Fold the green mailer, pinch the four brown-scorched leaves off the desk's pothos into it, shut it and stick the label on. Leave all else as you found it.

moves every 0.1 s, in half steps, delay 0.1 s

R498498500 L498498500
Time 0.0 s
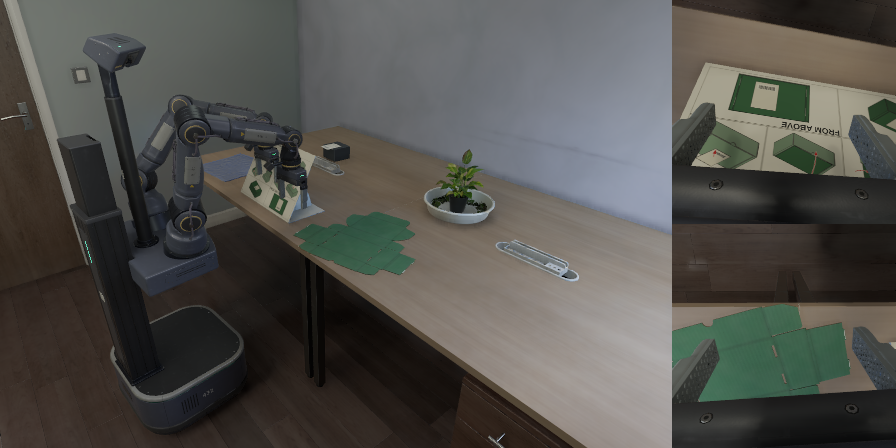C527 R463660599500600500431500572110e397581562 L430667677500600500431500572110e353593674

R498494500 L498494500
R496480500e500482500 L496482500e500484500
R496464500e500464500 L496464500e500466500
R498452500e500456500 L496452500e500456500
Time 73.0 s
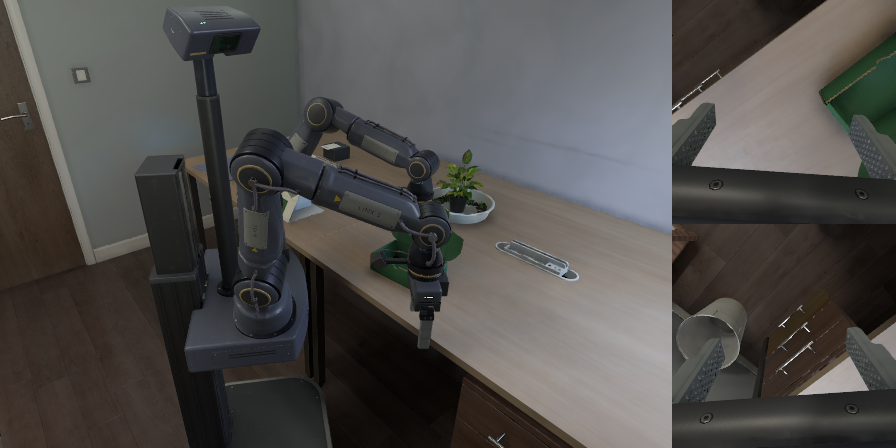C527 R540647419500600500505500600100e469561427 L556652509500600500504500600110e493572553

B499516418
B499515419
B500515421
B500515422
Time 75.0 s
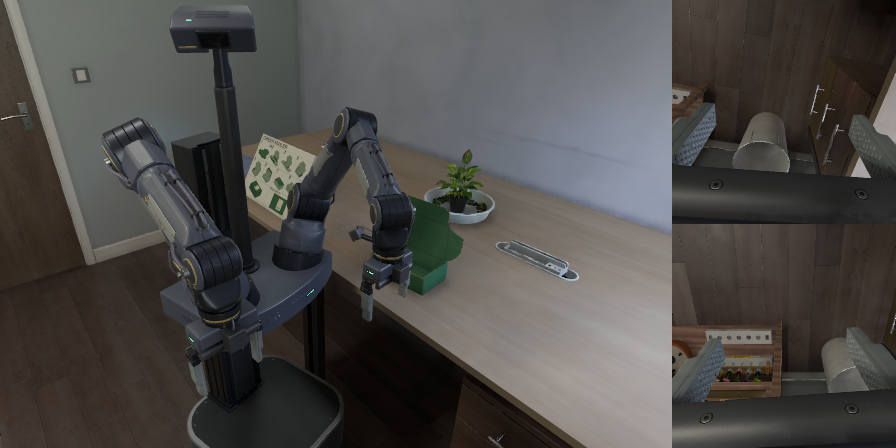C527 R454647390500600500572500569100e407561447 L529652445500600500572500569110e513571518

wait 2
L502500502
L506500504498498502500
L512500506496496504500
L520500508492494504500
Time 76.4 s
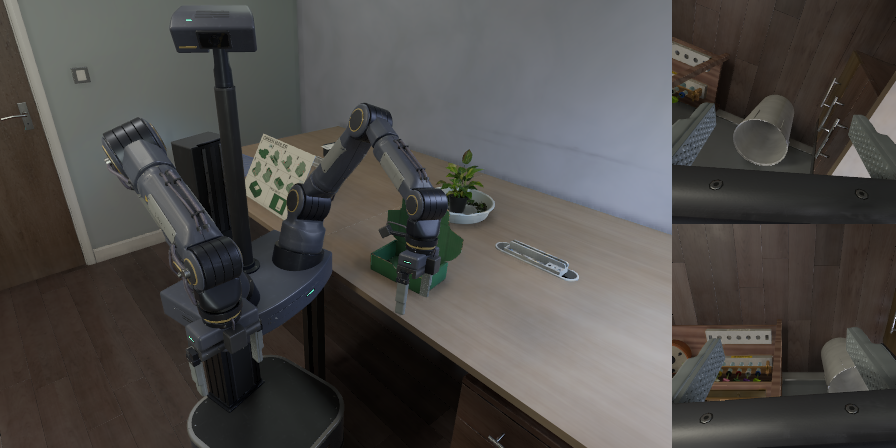C527 R455647390500600500572500569100e407561447 L546654450492597479558522579110e524572531

L579496541476474504500e527502561
L583494548474472502500e523502564
L591494558474468500500e517500570
L593492566474464498500e509500570
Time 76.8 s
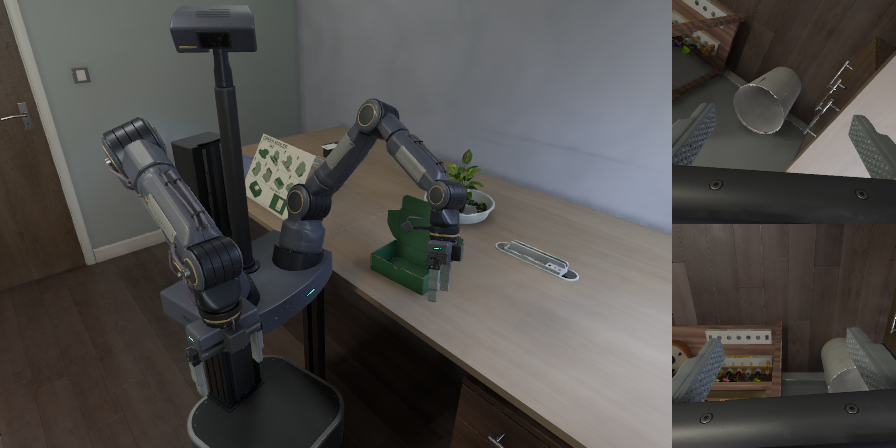C527 R455647390500600500572500569100e407561447 L564654458496592460541538583110e529572545

L599488576474460496500e503498572
L600486588476454494500e497498572
L604484602476448494500e489496570
L606482618476444492500e481496568
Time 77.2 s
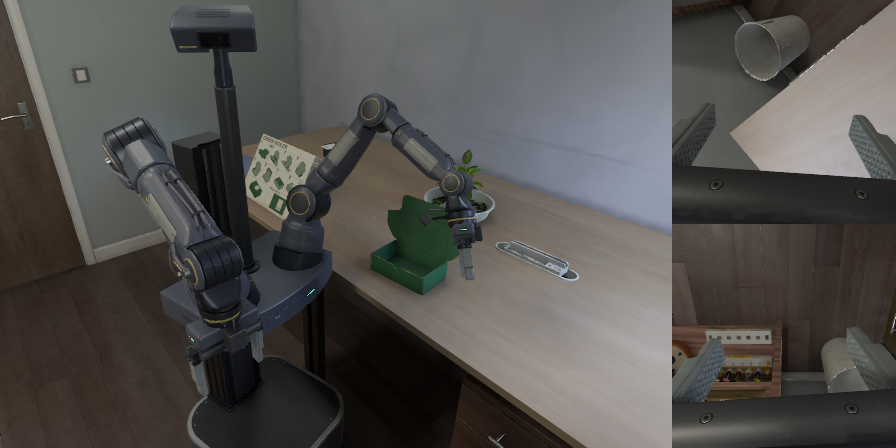C527 R455647390500600500572500569100e407561447 L585652474513582445517553583110e530571561

L600480630478442490500e475494562
L591480642480442490500e469492555
L585480658482438488500e463490551
L571478663486438486500e459488543
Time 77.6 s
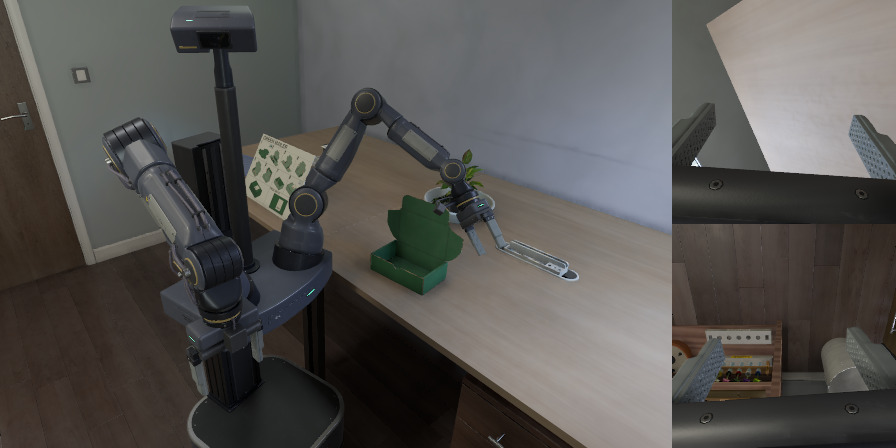C527 R455647391500600500572500569100e407561447 L607648502543570444487567573110e525570575

L563474675486434486500e457486535
L560470693474418490500
L558464703452402495500
L552460699434396495500
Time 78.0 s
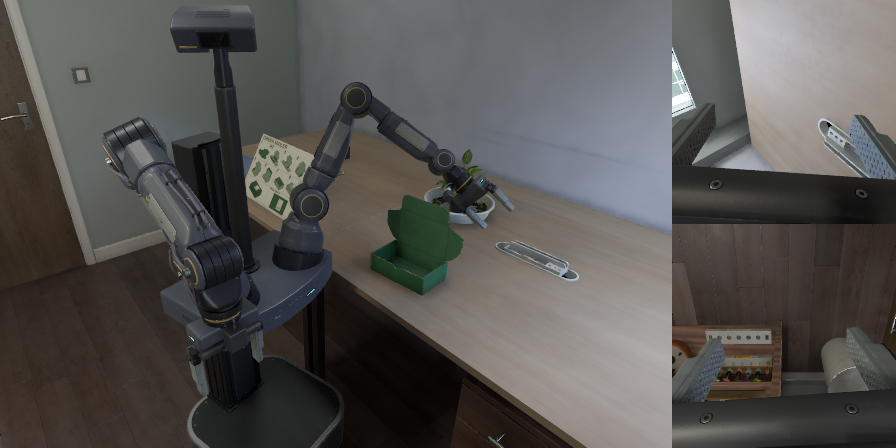C527 R455647391500600500572500569100e407561447 L622642540574559466460578549110e516567583

L539462683428400491500e488500518
L523466666428410487500e492502512
L511468654432418481500
L497472648436422479500
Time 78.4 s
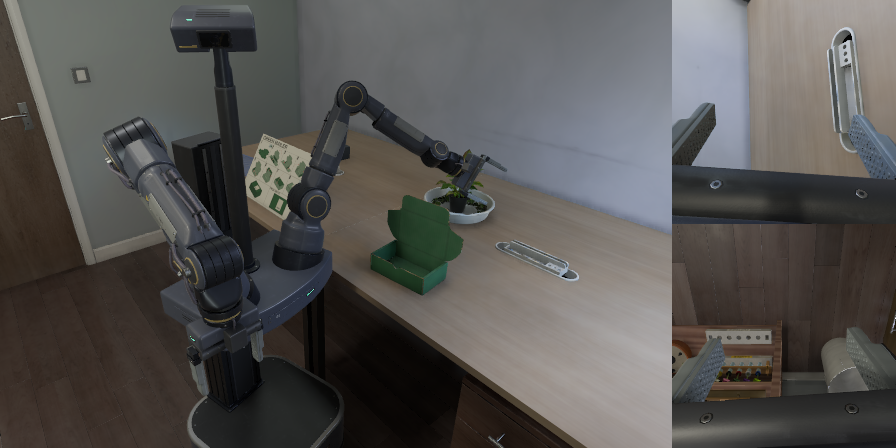C527 R455647391500600500572500569100e407561447 L631634581589545502458585469110e512567587

L485474650438424475500
L475478638445432471500
L470480627451438469500
L462480617455442469500
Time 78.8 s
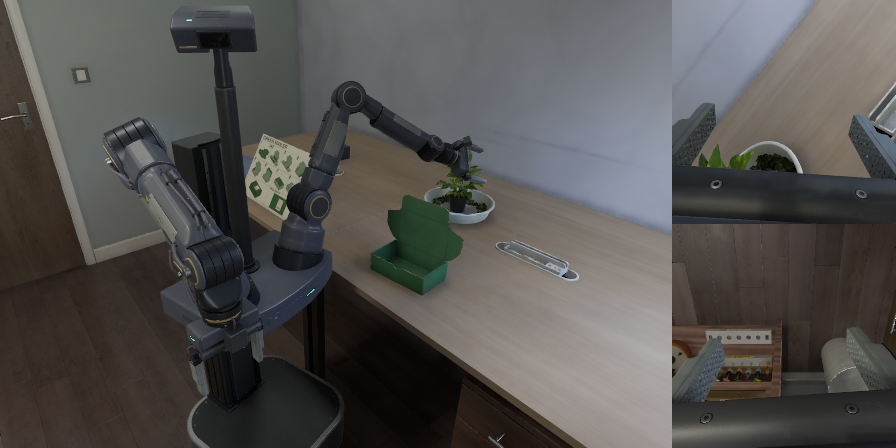C527 R455647391500600500572500569100e407561447 L629630609588537530497566425110e510568589

L458484609459446471500
L456486595467452471500
L456488583471456471500
L457488573474460474500
